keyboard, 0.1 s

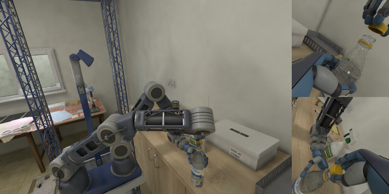R 193 387 512, 8 99 11, 31 -13 94, 24, tips 11 28 105, 20 64 108, 2 66 110, -10 70 102. L 199 513 526, -19 17 -97, -98 2 20, 48, tips 15 -11 105, 18 -71 105, 3 -71 105, -10 -71 102. Camera 1540, -3 30 95, 100 9 0

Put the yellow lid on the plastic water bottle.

R> x15 L> x15
